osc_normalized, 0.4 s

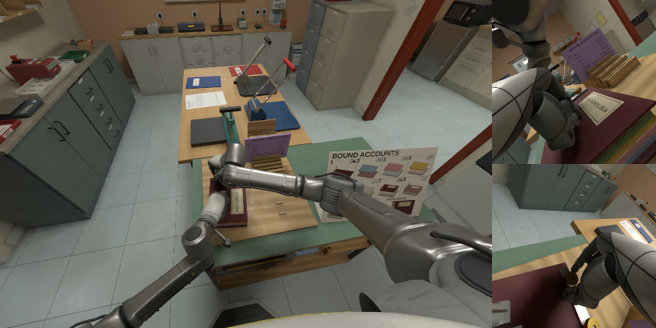R 658 18 941, 0 1 -100, 83 56 0, 19, tips 14 26 134, 16 76 135, 7 47 79, -11 44 70. L 536 -4 929, 53 -24 -81, -74 33 -58, 0, tips 22 -48 87, 19 -49 134, 7 -47 80, -11 -43 71. Base. Head -10 48. Camera 131 -13 1603, 66 -12 -74, -17 -98 0

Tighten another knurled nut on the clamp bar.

[0.000, 0.006, -0.003, -0.001, 0.001, 0.452, 0.63, 0.000, 0.000, 0.000, 0.000, 0.000, 0.000, -0.006, 0.000, 0.005, 0.000, 0.000, 0.000, 0.000, 0.000, 0.000, 0.000, 0.000, 0.000, 1.00, 0.000, 0.000, 0.000, -0.004, -0.007, 0.002, 0.000, 0.000, 0.000, 0.000, 0.000, 0.000, 0.000, 0.000, 0.000, 0.000, 0.000]
